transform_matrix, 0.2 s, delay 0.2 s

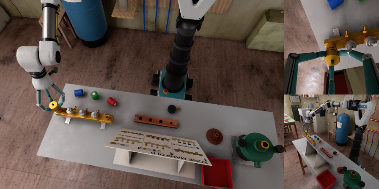R 561 -616 132, 29 -2 -96, 65 74 18, 37, tips 0 -23 198, 22 13 199, -23 13 199. Base. Camera 825 -108 947, -44 -9 -89, -18 98 -2
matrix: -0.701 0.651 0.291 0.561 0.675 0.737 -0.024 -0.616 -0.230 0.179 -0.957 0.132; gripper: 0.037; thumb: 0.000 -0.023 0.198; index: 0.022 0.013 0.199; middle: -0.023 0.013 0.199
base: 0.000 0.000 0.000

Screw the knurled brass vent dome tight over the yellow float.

matrix: -0.708 0.657 0.259 0.561 0.680 0.733 -0.002 -0.616 -0.191 0.175 -0.966 0.116; gripper: 0.022; thumb: 0.000 -0.008 0.194; index: -0.002 0.003 0.191; middle: 0.001 0.000 0.190
